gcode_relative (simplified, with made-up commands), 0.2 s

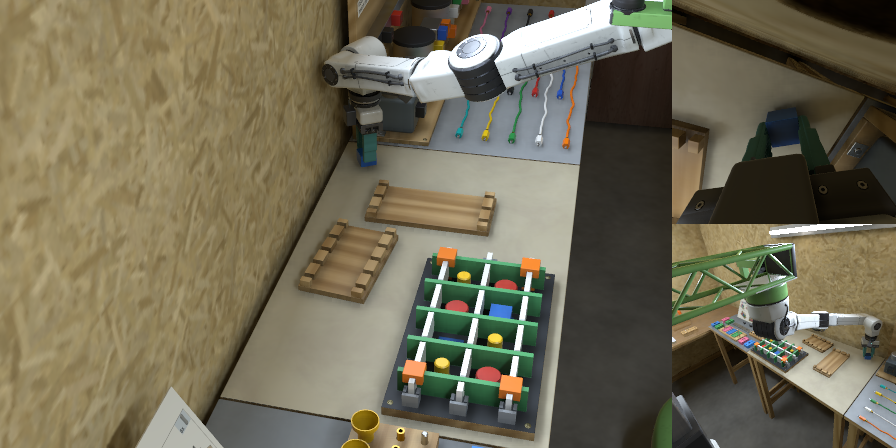R 935 -138 33, 0 0 -100, 52 -86 0, 35. Base. Camera 474 1520 1081, 25 -77 -59, -96 -28 -4

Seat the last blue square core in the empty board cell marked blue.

G91 G1 X-6.8 Y12.7 Z20.8 A0.0 B0.0 C-1.0 S1.2
